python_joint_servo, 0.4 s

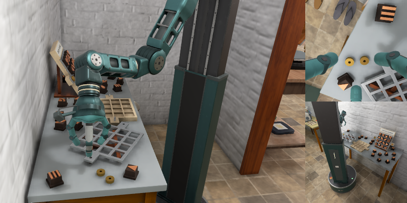R joints 5 28 75 32 -80 126, 579 10 159, 0 0 -100, -65 -76 0, 61, tips 0 -39 153, 34 19 152, -34 19 152. Torso joints 811. Base. Camera 1059 562 637, -75 -52 -41, -60 79 9
arm.servo_j([0.095, 0.495, 1.312, 0.563, -1.390, 2.202])
arm.gripper.move(0.061)
arm.move_thumb(0.000, -0.039, 0.153)
arm.move_index(0.034, 0.019, 0.152)
arm.move_middle(-0.034, 0.019, 0.152)
torso.move(0.811)
base.move(0.000, 0.000, 0.000)

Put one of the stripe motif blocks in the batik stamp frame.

arm.servo_j([0.095, 0.498, 1.314, 0.562, -1.394, 2.206])
arm.gripper.move(0.062)
arm.move_index(0.034, 0.020, 0.152)
arm.move_middle(-0.034, 0.020, 0.152)
torso.move(0.792)
